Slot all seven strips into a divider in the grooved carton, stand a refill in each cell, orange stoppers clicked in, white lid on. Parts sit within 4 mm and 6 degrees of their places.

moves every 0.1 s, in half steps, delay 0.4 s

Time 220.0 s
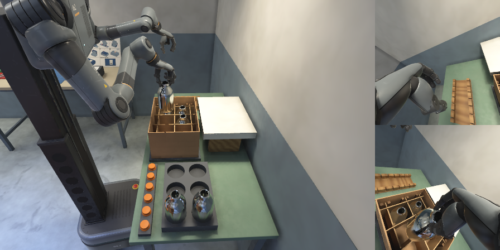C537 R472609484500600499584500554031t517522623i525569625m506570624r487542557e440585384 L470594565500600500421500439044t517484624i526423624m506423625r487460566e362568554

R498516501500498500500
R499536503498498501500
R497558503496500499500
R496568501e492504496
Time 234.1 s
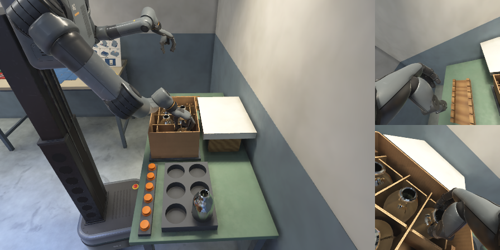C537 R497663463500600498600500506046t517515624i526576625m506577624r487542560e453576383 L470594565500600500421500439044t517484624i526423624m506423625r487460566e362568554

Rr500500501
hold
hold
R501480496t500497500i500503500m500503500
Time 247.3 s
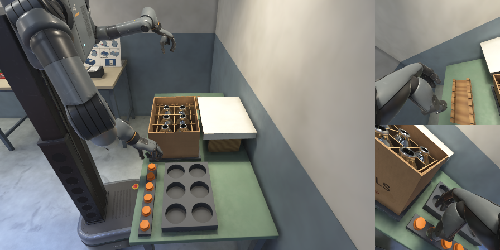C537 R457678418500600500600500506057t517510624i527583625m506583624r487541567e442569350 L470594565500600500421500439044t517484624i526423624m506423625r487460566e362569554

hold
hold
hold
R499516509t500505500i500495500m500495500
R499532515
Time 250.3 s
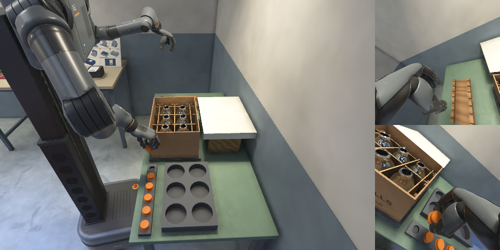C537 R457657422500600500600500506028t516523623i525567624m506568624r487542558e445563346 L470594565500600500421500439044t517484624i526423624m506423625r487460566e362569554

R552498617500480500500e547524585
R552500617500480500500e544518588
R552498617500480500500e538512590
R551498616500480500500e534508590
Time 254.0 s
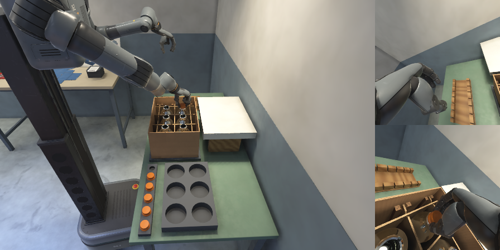C537 R495657510503600501583497555028t517523623i525567625m506568624r486542557e457567417 L470594565500600500421500439044t517484624i526423624m506423625r487460566e362569554

hold
hold
hold
R498502501499500503500
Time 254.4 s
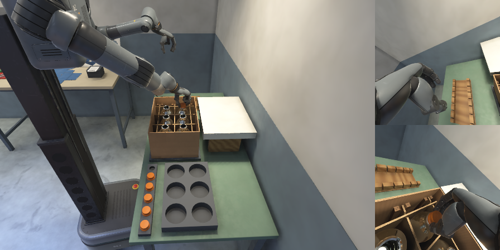C537 R495656510504600501583496555028t517523623i525567625m506568624r486542557e458567417 L470594565500600500421500439044t517484624i526423624m506423625r487460566e362569554

R496504499
R496502499499500503500
R497502499
R498502501
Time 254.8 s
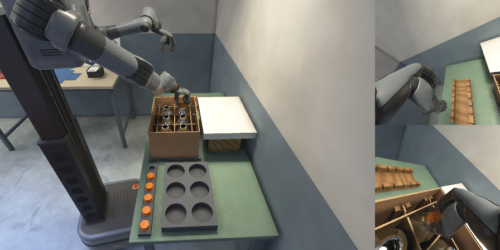C537 R495655510504600501583496555028t517523623i525567625m506568624r486542557e458567417 L470594565500600500421500439044t517484624i526423624m506423625r487460566e362569554

Rt502513497i500493498m500492498
Rt501511498i500494498m500494498
hold
Rt501509499i500496499m500495499
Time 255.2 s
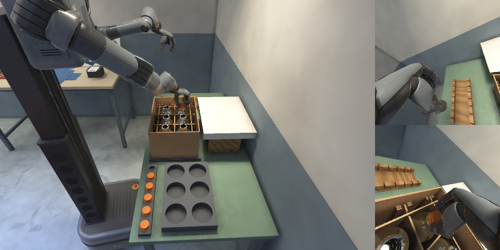C537 R494656510502600500583498555028t517523623i525567625m506568624r486542557e457567417 L470594565500600500421500439044t517484624i526423624m506423625r487460566e362569554

Rt500503500i500499500m500498500
Rt500500499i500501500m500501500
Rt500499500i500501500m500502500
Rt500499500i500502500m500502500
Rt500498500i500502500m500502500
Rt500495500i501507500m500506500r500499501
Rt500496500r500499505
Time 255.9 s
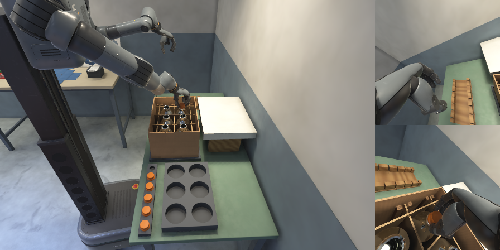C537 R494656510502600500583498555031t516521623i525568624m506569625r486542557e457567417 L470594565500600500421500439044t517484624i526423624m506423625r487460566e362569554

Rt500499500r500498506
Rr500498506
Rr500499505
hold
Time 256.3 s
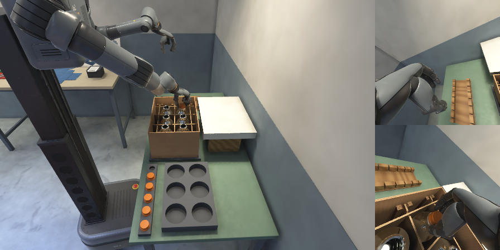C537 R494657510502600500583498555039t516518624i526573625m506574625r487542557e457567417 L470594565500600500421500439044t517484624i526423624m506423625r487460566e362569554

hold
R500478500t500495500i501506500m500505500
R501456496t500492500i501508500m500508500r500500501
R495444474499506503500
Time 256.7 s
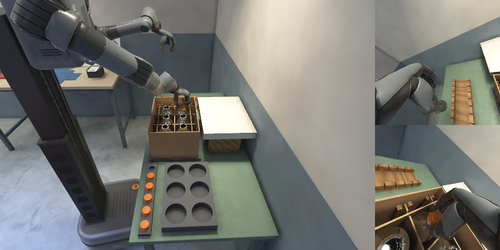C537 R494657510502600500583498555042t516518623i526576625m506576625r487540565e457567417 L470594565500600500421500439044t517484624i526423624m506423625r487460566e362569554

R484444448499514503500e538478438
R472462414499524503500e528490416
R462488386499532503500e510508403
R457500373498536501500e496516399
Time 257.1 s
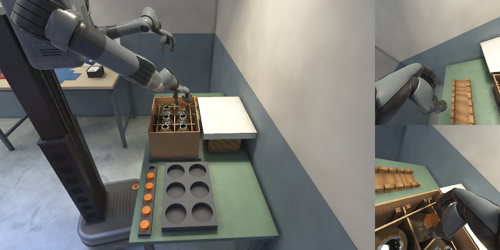C537 R494651510502600500583498555053t516512624i527582625m506582625r487540566e459566415 L470594565500600500421500439044t517484624i526423624m506423625r487460566e362569554

R455502372498536501500e486514401
R456502374498536501500e480512405
R456504374498536501500e474508407
R455504372498536501500e470504409
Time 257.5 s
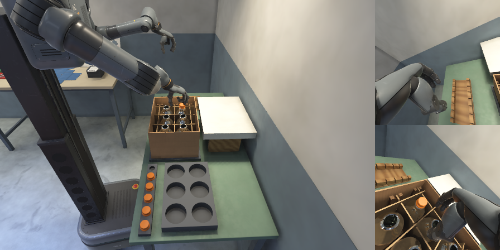C537 R487644490500600500593500538057t516510623i527583624m506584625r487540567e465564398 L470594565500600500421500439044t517484624i526423624m506423625r487460566e362569554

R455502372498536501500e464500411
R455502372498536501500e459494413
R457504373498536501500e456488416
R457510373498536501500e453486419
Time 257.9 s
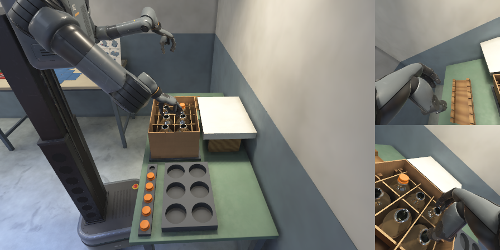C537 R477644463501600500599499512057t516510623i527583624m506584625r487540567e461566376 L470594565500600500421500439044t517484624i526423624m506423625r487460566e362568554

R456520374498536501500e450484424
R456542382498534501500e449488439
R462564392498530501500e453494457
R470590413498524501500e461512480
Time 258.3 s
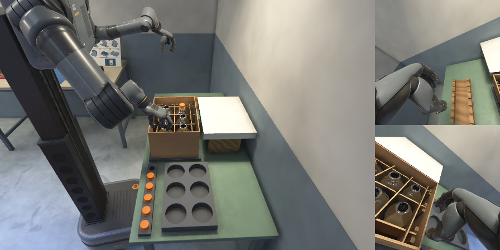C537 R468644436500600500599500486057t516510623i527583624m506584625r487540567e452565357 L470594565500600500421500439044t517484624i526423624m506423625r487460566e362568554

R476606437500518500500e469530502
R485610463500512500500e478540521
R491600482e484542533
R495576493500502500500
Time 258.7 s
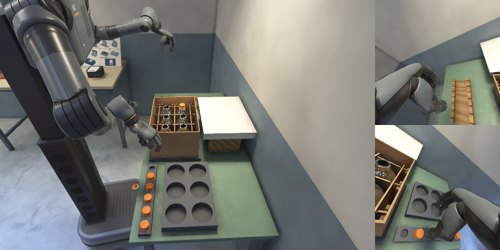C537 R459655411500600500593500463057t516510623i527583624m506584625r487540567e442562344 L470593565500600500421500439044t517484624i526423624m506423625r487460566e362568554

R499548498
R500524500
hold
hold
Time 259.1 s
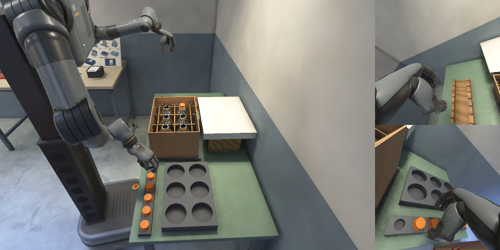C537 R457677404500600499590500456057t516510623i527583624m506584625r487540567e436570347 L470594565500600500421500439044t517484624i526423624m506423625r487460566e362568554

hold
R504514505t501506500i499495500m500495500
R507532513
R505544515t500506500i500495500m500495500
R504550511t500504500i500495500m500495500e498526537
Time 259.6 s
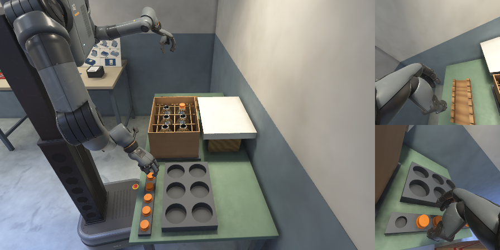C537 R457682404500600500590500456057t516510623i527583624m506584625r487540567e435573350 L470594565500600500421500439044t517484624i526423624m506423625r487460566e362568554

R502546506t500504500i500495500m500495500
R501534502i500495500m500495500
R500518500t500504500i500495500m500495500
Rt500504500i500495500m500495500
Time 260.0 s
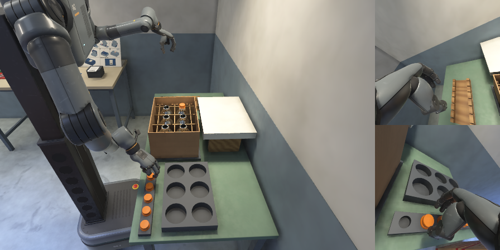C537 R458688406500600500590500456047t517515624i526579625m506579625r487540567e434577354 L470594565500600500421500439044t517484624i526423624m506423625r487460566e362568554

Rt500504500i500495500m500495500
Rt500504500i500495500m500495500
R500500500t500499500i500495500m500495500
Rt500504499i500499499m500498499
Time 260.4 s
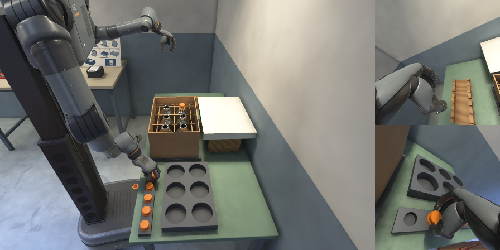C537 R458696407500600500590500456037t517519624i526572625m506572625r487540567e433581360 L470594565500600500421500439044t517484624i526423624m506423625r487460566e362568554

Rt501511498i500497499m500497498r500500498
Rt501519496i500495498m500495497r500500497
R500496500i499493498m500493497r500500497
R500480500i499491498m500491497r500500497
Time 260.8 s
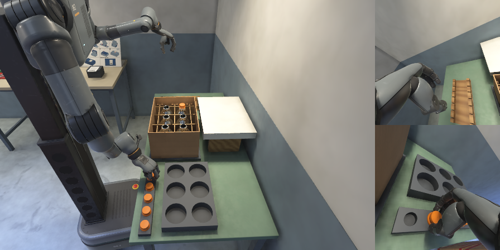C537 R458696407500600500590500456030t517520624i525567625m506567625r487540567e433581360 L470594565500600500421500439044t517484624i526423624m506423625r487460566e362568554

R500456500t502516496m500490497r500500497
R502426499r500500497e518466460
R502402499r500500497e521452450
R502384499e519444447
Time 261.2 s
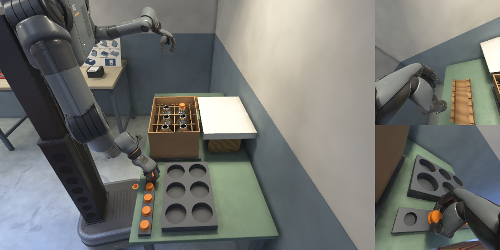C537 R458695406500600500590500456028t516524623i525568624m506569625r487540564e433581359 L470594565500600500421500439044t517484624i526423624m506423625r487460566e362568554

R501374502r500501497e516442448
R502370512500498500500e516444456
R505378526498492501500e518454473
R510396558498482501500t503516496r500501499e527476499
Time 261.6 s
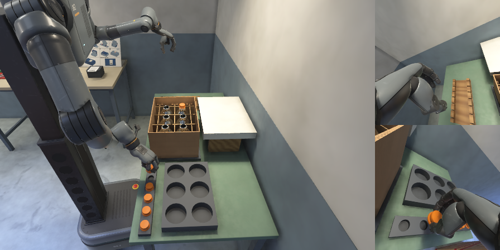C537 R458677407500600500590500456028t516524623i525568624m506568625r487540560e436573351 L470594565500600500421500439044t517484624i526423624m506423625r487460566e362568554

R512420589500474500500e535500528
R516450613500466500500e543522555
R518478623500462500500e545532573
R518492629500462500500e546530583
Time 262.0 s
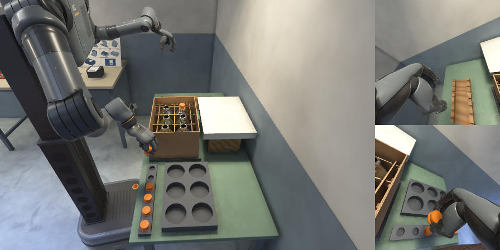C537 R459650411500600500592500460028t516524623i525568624m506568625r487541557e440562342 L470594565500600500421500439044t517484624i526423624m506423625r487460566e362568554

R518498629500462500500e544524588
R518498629500460500500e540516590
R517498627502460499500e536508589
R518498629503462501500e531502589
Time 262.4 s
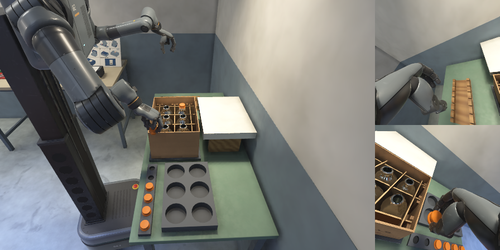C537 R462641435500600499599500484028t517524623i525568624m506568625r487542557e448565352 L470594565500600500421500439044t517484624i526423624m506423625r487460566e362569554

R518500629503460501500e526498593
R518500629502460499500e522494592
R517500626502462499500e517490591
R515500616503464501500e511486585
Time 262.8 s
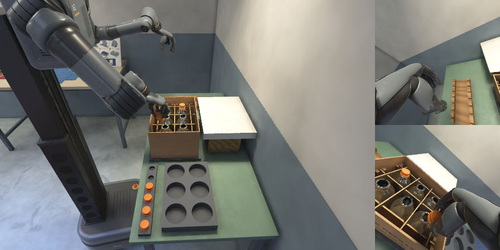C537 R466641463500600499599500514028t517524623i525568624m506568625r487542557e457569372 L470594565500600500421500439044t517484624i526423624m506423625r487460566e362568554

R514500599503468501500e504486573
R511498574502478499500e500490555
R508498546502486499500e499494534
R505500521
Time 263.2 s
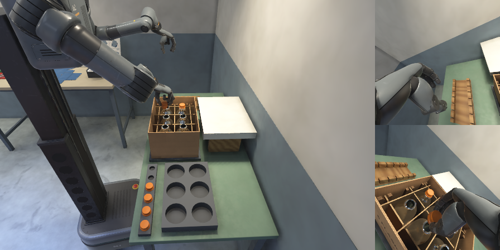C537 R470641491500600499591500542028t517524623i525568624m506568625r487542557e462568393 L470594565500600500421500439044t517484624i526423624m506423625r487460566e362569554

hold
hold
hold
R495514504502500499500
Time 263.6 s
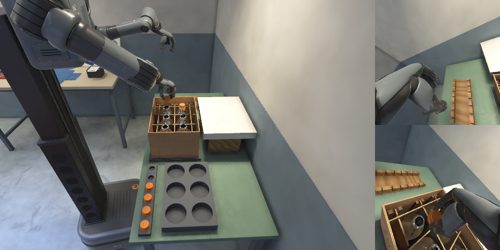C537 R472641506501600499583500555028t517524623i525568624m506568625r487542557e463565406 L470594565500600500421500439044t517484624i526423624m506423625r487460566e362569554

R490528508503500497500
R485538512
R483542512502500495500
R488538508t501516496r500501499
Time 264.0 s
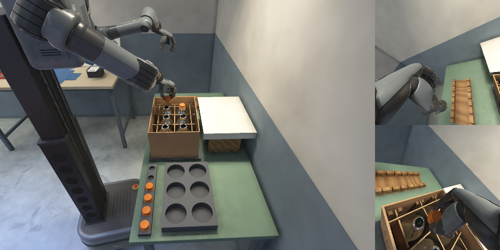C537 R473641506501600500584500555028t517524623i525568624m506568625r487542557e463565406 L470594565500600500421500439044t517484624i526423624m506423625r487460566e362569554

R495530504
R500526500
R500526500e492504507
R500524500e494502506
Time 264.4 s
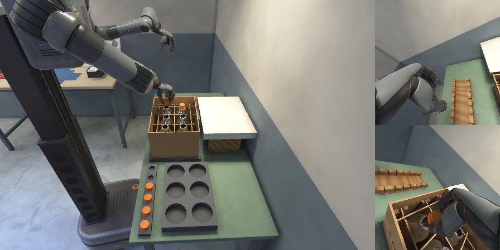C537 R470650509503600501583497555028t517524623i525568624m506568625r487542557e458569409 L470594565500600500421500439044t517484624i526423624m506423625r487460566e362569554

R500520500
R499512498
hold
hold
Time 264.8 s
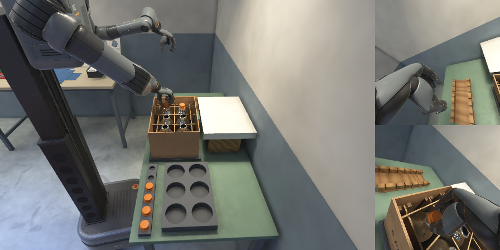C537 R470656509504600501583496555028t517524623i525568624m506568625r486543556e455572412 L470594565500600500421500439044t517484624i526423624m506423625r487460566e362569554

hold
R501500497500500500500
R499492498
R500490500
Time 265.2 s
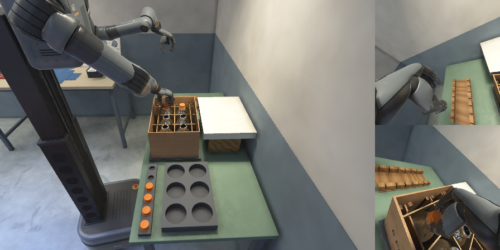C537 R469657509504600502583496555028t517524623i525568624m506568625r486543556e454572412 L470593565500600500421500439044t517484624i526423624m506423625r487460566e362569554

hold
hold
hold
hold
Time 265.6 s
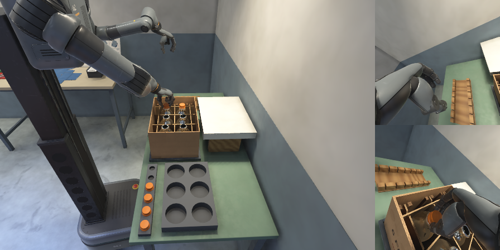C537 R469656509504600502583496555028t517524623i525568624m506568625r486543556e455572412 L470594565500600500421500439044t517484624i526423624m506423625r487460566e362569554

R500500500498500501500
R502502499496500501500
R501504502
R500504500498500501500
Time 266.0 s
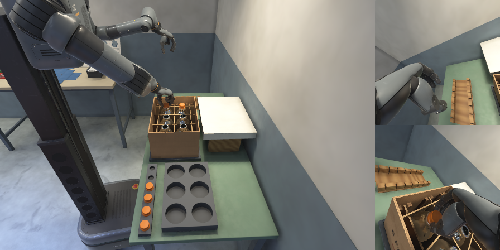C537 R469656509504600502583496555028t517524623i525568624m506568625r486543556e455572412 L470594565500600500421500439044t517484624i526423624m506423625r487460566e362569554

hold
hold
hold
Rt501508498i500496499m500495498
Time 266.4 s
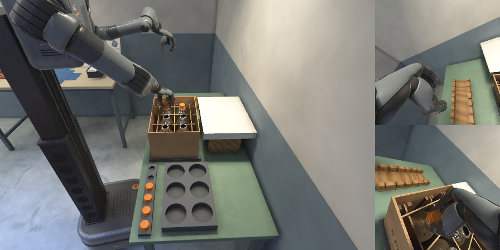C537 R470657509503600500583497555028t517524623i525568624m506568625r486543556e455572412 L470594565500600500421500439044t517484624i526423624m506423625r487460566e362569554

Rt500499500i500499500m500499500
Ri500501500m500501500
Rt500499500i500502500m500502500
Rt500499500i500503500m500503500
Rt500498500i500503500m500503500
Rt500495500i501506500m500507500r500499504
Rt500497500m500505500r500497506
Rr500497507
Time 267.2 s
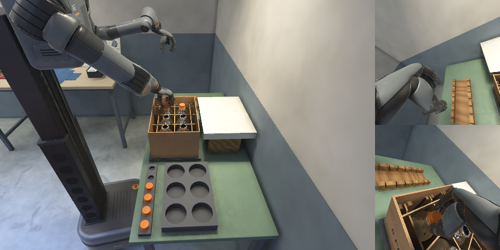C537 R470657509503600500583498555032t517521623i526570625m506570625r486543556e454572413 L470594565500600500421500439044t517484624i526423624m506423625r487460566e362569554

Rr500499506
Rr500500504
Rr500501503
hold
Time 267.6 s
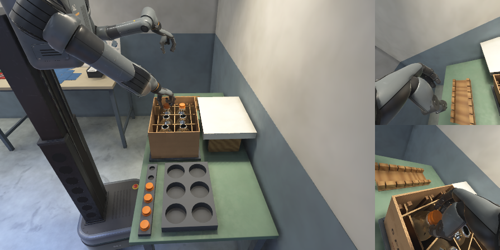C537 R470657509503600500583498555042t517518623i526576625m506576625r487540561e454572413 L470594565500600500421500439044t517484624i526423624m506423625r487460566e362569554

Rr500500501
hold
R500490500t500494500i501505500m500506499
R500470500t500492500i501507500m500508499
R500452487501500502500m500506500e527480476
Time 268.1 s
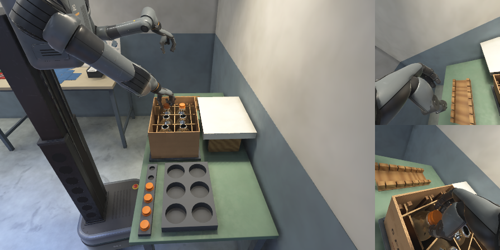C537 R470657509503600500583498555042t516518623i526576625m506576625r487541566e454572413 L470594565500600500421500439044t517484624i526423624m506423625r487460566e362569554

R500440464502504506500e537476453
R497450431502510506500e534484427
R493476394501514504500e520494406
R490496374499516503500e509498393
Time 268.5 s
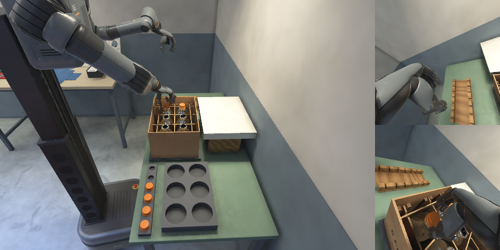C537 R469652509503600500583498555054t516512623i527582625m506582624r487540567e456571412 L470594565500600500421500439044t517484624i526423624m506423625r487460566e362569554

R489502366498516501500e500494390
R487502367498516501500e491490391
R488502369498516501500e486484393
R488504369498516501500e480478395
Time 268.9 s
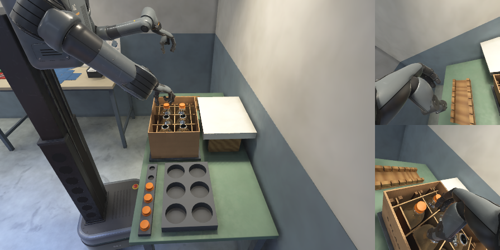C537 R468644492500600501587499549057t516510623i527583625m506584625r487540567e462568397 L470594565500600500421500439044t517484624i526423624m506423625r487460566e362569554

R488504369498516501500e472470397
R488506369500516500500e467464401
R487514367500518500500e461462406
R488526369498518501500e456462416
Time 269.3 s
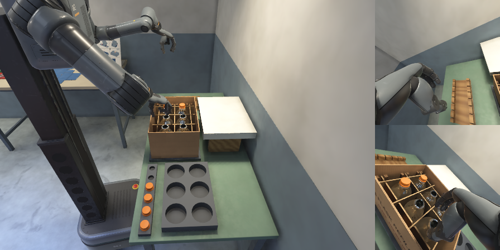C537 R466644463500600501593500538057t516510623i527583625m506583625r487540567e461565373 L470594565500600500421500439044t517484624i526423624m506423625r487460566e362569554

R488538375498516501500e454466429
R488550381500514500500e457472443
R488562388500514500500e459482457
R490574393498512501500e465496474
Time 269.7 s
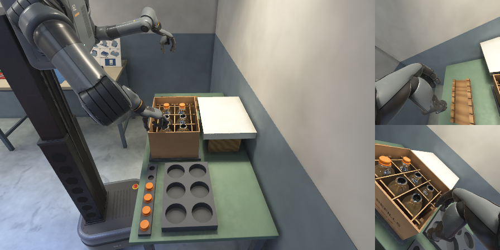C537 R463646435500600501597500526057t516510623i527583625m506583625r487540567e454558351 L470594565500600500421500439044t517484624i526423624m506423625r487460566e362569554

R491588401498512501500e469512485
R491590414500512500500e476524498
R493586431500508500500
R495570449500506500500
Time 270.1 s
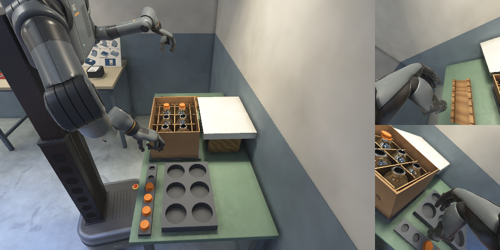C537 R461657410500600501599500515057t516510623i527583625m506583625r487540567e444552338 L470594565500600500421500439044t517484624i526423624m506423625r487460566e362568554

R496550465
R498528482500502500500
hold
R500502500
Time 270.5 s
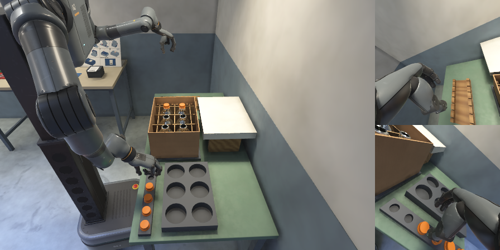C537 R459676392500600500600500508057t516510623i527583625m506583625r487540567e438556337 L470594565500600500421500439044t517484624i526423624m506423625r487460566e362568554

hold
hold
R500516506498502501500t500506500i500495500m500495500
R501532515
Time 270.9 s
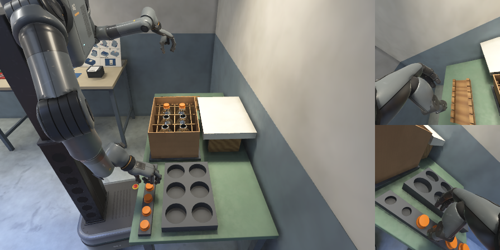C537 R459682389500600501600500507057t516510623i527583625m506583625r487540567e436560338 L470594565500600500421500439044t517484624i526423624m506423625r487460566e362568554

R499546515t500506500i500495500m500495500e502538531
R498552511t500504500i500495500m500495500
R501546508t500504500i500495500m500495500
R499534503i500495500m500495500
R500518500t500504500i500495500m500495500
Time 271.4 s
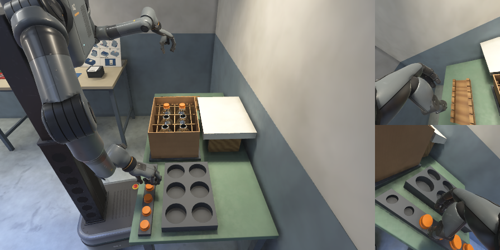C537 R459687390500600500600500506048t516515623i526579625m506579625r487540567e436563341 L470594565500600500421500439044t517484624i526423624m506423625r487460566e362568554

Ri500495500m500495500
Rt500504500i500495500m500495500
Rt500504500i500495500m500495500
Rt500499500i500498500m500494500
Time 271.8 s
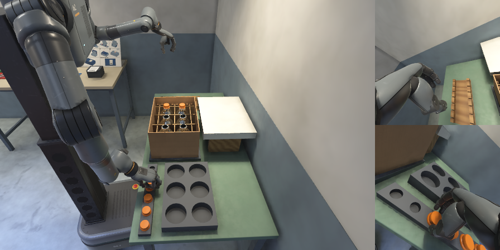C537 R459696392500600500600500506038t517519623i526573625m506573625r487540567e435570347 L470594565500600500421500439044t517484624i526423624m506423625r487460566e362569554

Rt501505499i500498499m500497499r500500499
Rt501513498i500495499m500496498r500500497
Rt501517496i500494498m500495497
R500498500t501512498i500495499m500496498r500500497
